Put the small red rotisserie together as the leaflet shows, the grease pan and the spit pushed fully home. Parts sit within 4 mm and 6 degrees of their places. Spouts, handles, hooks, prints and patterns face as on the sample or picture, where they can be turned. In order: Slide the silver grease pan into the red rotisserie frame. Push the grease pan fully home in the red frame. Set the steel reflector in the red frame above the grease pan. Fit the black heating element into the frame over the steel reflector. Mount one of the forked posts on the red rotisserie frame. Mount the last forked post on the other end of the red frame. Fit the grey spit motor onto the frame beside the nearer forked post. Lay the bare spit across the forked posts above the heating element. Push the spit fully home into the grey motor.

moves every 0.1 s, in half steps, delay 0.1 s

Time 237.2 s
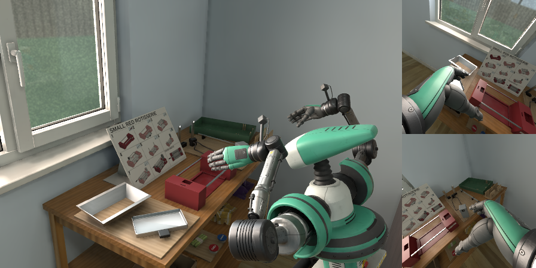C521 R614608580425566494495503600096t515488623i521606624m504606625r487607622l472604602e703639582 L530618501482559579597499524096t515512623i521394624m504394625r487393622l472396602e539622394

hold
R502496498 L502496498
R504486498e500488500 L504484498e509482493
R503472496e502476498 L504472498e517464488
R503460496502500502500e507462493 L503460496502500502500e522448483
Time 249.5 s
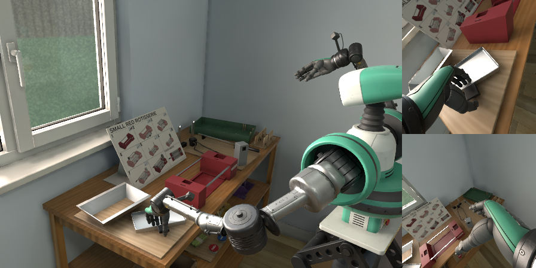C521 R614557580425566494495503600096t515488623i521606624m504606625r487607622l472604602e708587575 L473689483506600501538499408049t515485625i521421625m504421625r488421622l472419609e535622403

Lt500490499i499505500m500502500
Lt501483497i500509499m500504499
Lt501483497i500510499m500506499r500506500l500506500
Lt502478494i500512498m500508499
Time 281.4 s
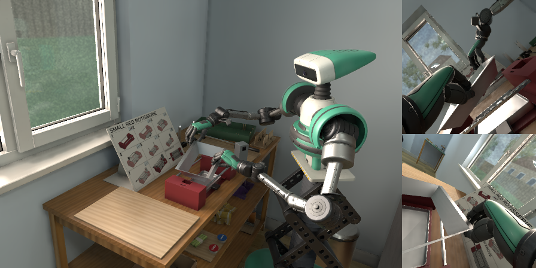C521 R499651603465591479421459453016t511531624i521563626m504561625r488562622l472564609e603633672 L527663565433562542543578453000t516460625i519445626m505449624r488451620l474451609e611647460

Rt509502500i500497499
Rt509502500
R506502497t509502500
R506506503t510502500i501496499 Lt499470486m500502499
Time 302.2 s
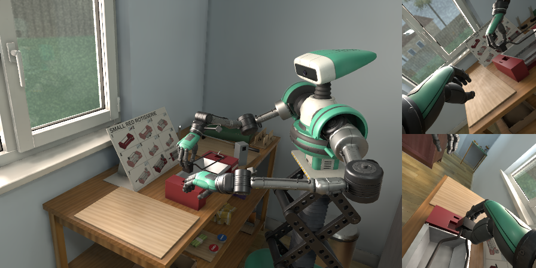C521 R494656546496600491442491419021t515527624i524563626m506564625r490543556l478542551e569632625 L506646474467590527570543443026t515461625i521420626m504420625r488419622l472417609e619601434

R500526484500490500500
hold
hold
hold
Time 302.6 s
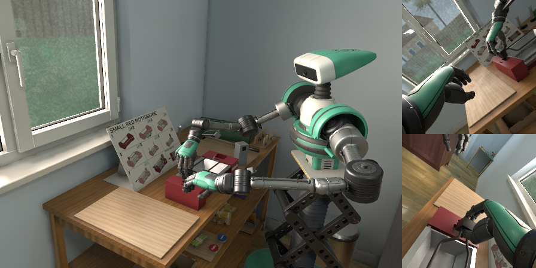C521 R494659544496600491446491416021t515527624i524563626m506564625r490543556l478542551e569632623 L506646474467590527570543443026t515461625i521420626m504420625r488419622l472417609e619601434

hold
R502512502502498498500
R504524503
R504526501502498500500
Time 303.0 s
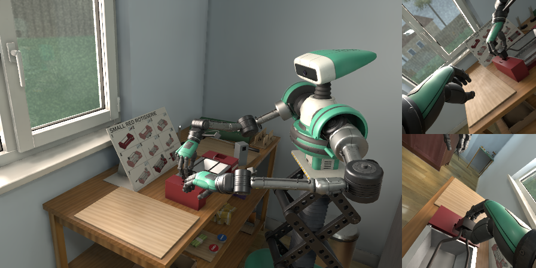C521 R495662544497600492447492416021t515527624i524563626m506564625r490543556l478542551e569633623 L506646474467590527570543443026t515461625i521420626m504420625r488419622l472417609e619602434

R502518502502500500500
R502514502
R500512500
R500508500
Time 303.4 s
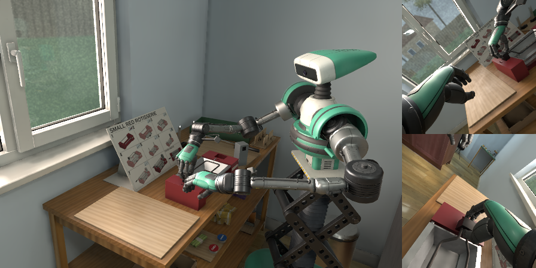C521 R495666544497600492447492416021t515527624i524563626m506564625r490543556l478542551e570634623 L506646474467590527570543443026t515461625i521420626m504420625r488419622l472417609e619602434

hold
hold
hold
R505502495498498502500
R511506491496496502500
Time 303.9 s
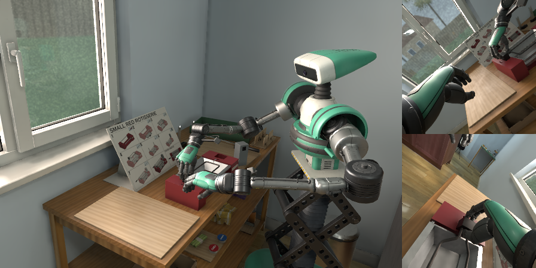C521 R495666544497600492447492416021t515527624i524563626m506564625r490543556l478542551e570634623 L506646474467590527570543443026t515461625i521420626m504420625r488419622l472417609e619602434

R509506493496498500500
hold
hold
Rt505519494
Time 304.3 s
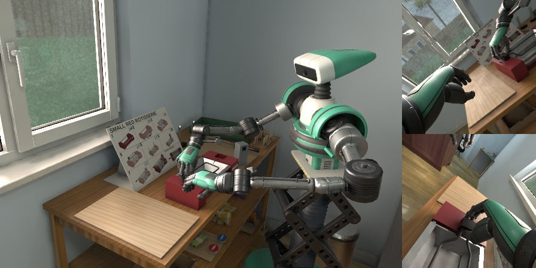C521 R495667544496599490448490415021t514527624i524563626m506564624r490543556l478542551e571636624 L506646474467591527570543443026t515461625i521420626m504420625r488419622l472417609e619601434

R505502493t503514496i499493498m500497499
Rt501505499i500498499m500499500
Rt500499500i500501500m500501500
Ri500502500m500502500
Rt501499500i500502500m500503500
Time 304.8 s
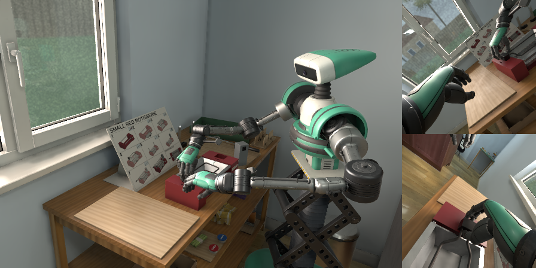C521 R496667543496599490448490415024t512525624i524563625m506564624r490543556l478542551e571636623 L506646474467590527570543443026t515461625i521420626m504420625r488419622l472417609e619602434

Rt502499500i500503500m500503500
Rt503496500i500507500m500506500r500499501l500499501
Rt504492500i500510500m500508501r500499502
Rt505492500r500498506l501498505
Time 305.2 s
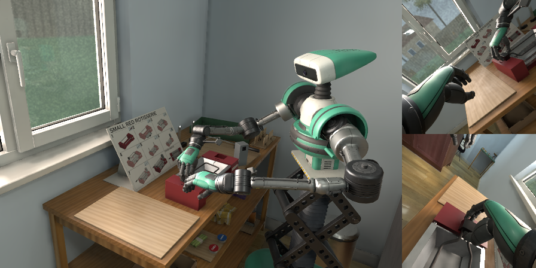C521 R496667543496599490448490415032t511523624i524569625m506570624r490542557l478541551e571636623 L506646474467590527571543443026t515461625i521420626m504420625r488419622l472417609e619602434

Rt506493500r500499504l501499504
Rt506494500r500497504
Rt507494501m501501500r500498503l501499503
R504496500500500500500r500499503
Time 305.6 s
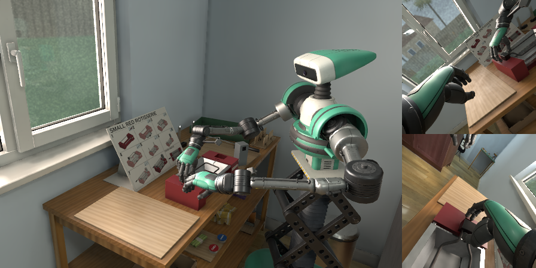C521 R496667543496599490448490415040t513520623i524575625m506574625r490539562l479540556e571636623 L506646474467590527571543443026t515461625i521420626m504420625r488419622l472417609e619602434

R504472500t507494501l500499502e493490509
R506446499r500501501l500500502e487480510
R504420500t506496500r500501501
R500406500t498502500r500501501
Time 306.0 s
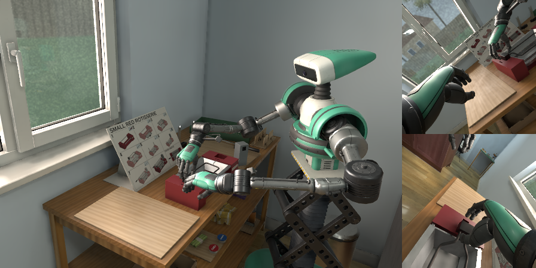C521 R496660543496599490448490415046t519514624i524575625m507575625r490539565l479539559e569632624 L506646474467590527570543443026t515461625i521420626m504420625r488419622l472417609e619602434

R498400500t496504500
R498398500t496504500r500500501
R500398500t498503500
R500406500
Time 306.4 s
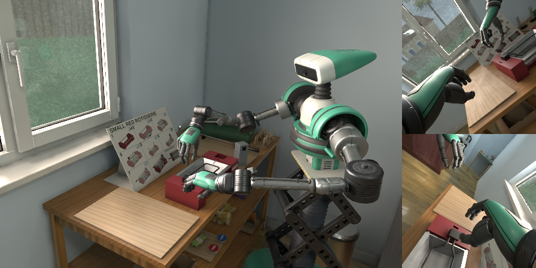C521 R496639543496599490448490415043t516518624i524575625m507575625r490540566l479539559e564623623 L506646474467590527570543443026t515461625i521420626m504420625r488419622l472417609e619602434

R500440500
hold
R500498500
hold
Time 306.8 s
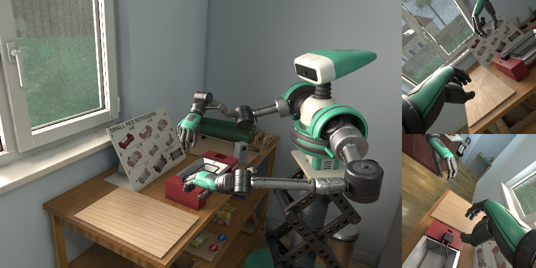C521 R496629543496599490448490415041t515519624i524575625m507575625r490540566l479539559e562620622 L507646474467590527570543443026t515461625i521420626m504420625r488419622l472417609e619602434

hold
Rt500497501i499504501m499496498
Rt500487502i497514502m498481487
Rt500477500i495520500m499473471
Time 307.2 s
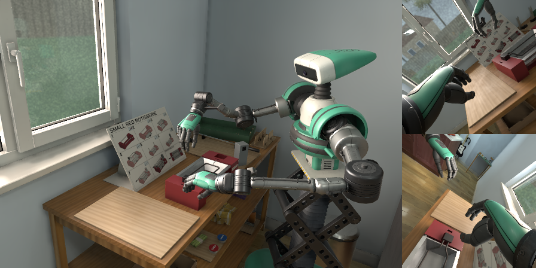C521 R496629543496599490448490415043t515517625i523578626m506572623r490540566l479539559e562620622 L506646474467590527570543443026t515461625i521420626m504420625r488419622l472417609e619602434

Rt500476498i493524497m501476457
Rt500482497i494516497m501488469
Rm501497486
Ri499502499m500499494
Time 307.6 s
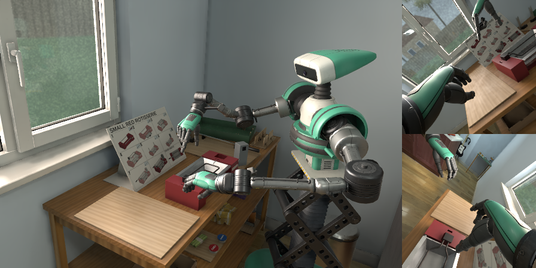C521 R496629543496599490448490415070t515489623i515605624m506543579r490540566l479539559e562620622 L506646474467590527570543443026t515461625i521420626m504420625r488419622l472417609e619602434

Rm500500495
R499500508500502500500t500502501i500498501
R494496545500514504500t500508501i500494501
R489492586501524508500t500512501i500489500
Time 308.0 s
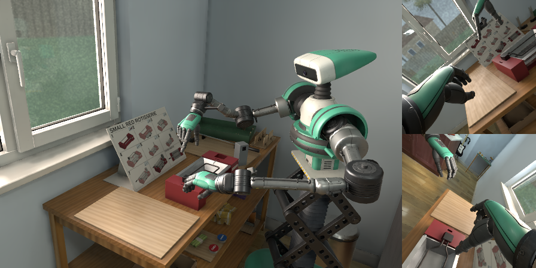C521 R495628546495599491445489417067t515490624i515601625m506543574r490540566l479539559e563620625 L506646474467590527570543443026t515461625i521420626m504420625r488419622l472417609e619602434

R487494608503530508500t500513501i500487500
R486500611503532508500i500489500
R485504609503532508500i500488500
R485506607505530505500t500503498i500488500
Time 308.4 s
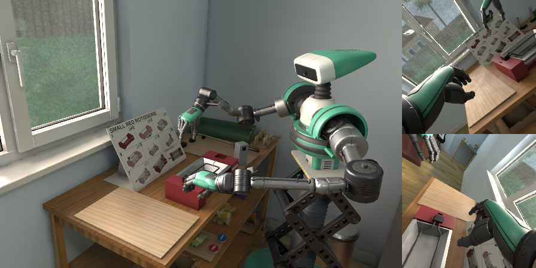C521 R492628570487599494428486432045t515504625i515584625m506543574r490540566l479539559e568624640 L506646474467590527570543443026t515461625i521420626m504420625r488419622l472417609e619602434

R485506609507530505500t500508499i500488500
R485508609507530507500t500510500i500490500e532500561
R485510609507532507500t500511500i500495500e533498558
R485510609505532505500t500511500i500496500
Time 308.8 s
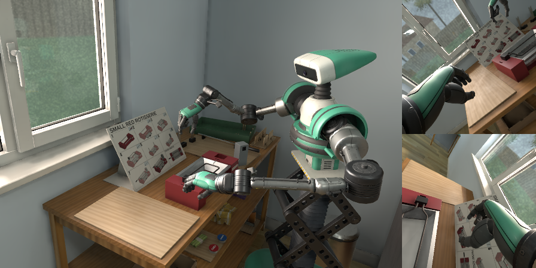C521 R489629590482598501417485446030t515512625i516572625m506543574r490540566l479539559e573625650 L506646474467590527570543443026t515461625i521420626m504420625r488419622l472417609e619602434

R485510607507530505500t500510500
R485512607507530505500t500502499i500494499
R483512607507532505500t500509498i501487497m500500498r500501498l500501498
R483512607509532505500t499502500i499501500m500501500r500501500l500501500
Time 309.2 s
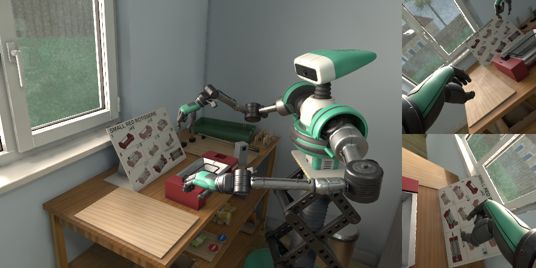C521 R486632616479597510406483469016t515523624i516564624m506543574r490540566l479539559e582625662 L506646474467590527570543443026t515461625i521420626m504420625r488419622l472417609e619602434

R483512607509532505500t500505500i500498500m500500499r500500499
R485514607509530505500t500499501i499507501m500500501r500500501l500500501
R485518607509530505500
R483518607508532503500
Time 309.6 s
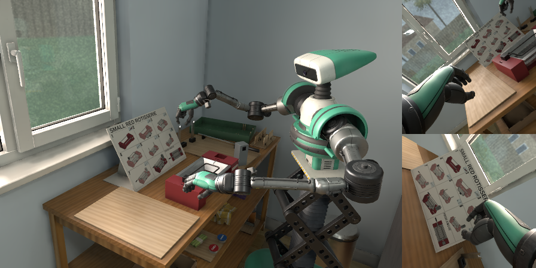C521 R482635639479596520402481489015t515525624i515568625m506543574r490540566l478540559e587624667 L506646474467590527570543443026t515461625i521420626m504420625r488419622l472417609e619602434

R483518605508532503500t500499500
R483520605510532503500
R485524605510532503500
R485526603510530501500e499492504
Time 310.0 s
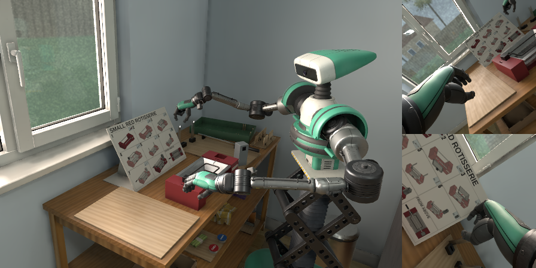C521 R479640662484594531403480512017t515525624i515569625m506543574r490541566l478539559e588623669 L506646474467590527570543443026t515461625i521420626m504420625r488419622l472417609e619602434

R484530601510530501500
R484534597510530501500
R485540576508526501500
R491542554506520501500
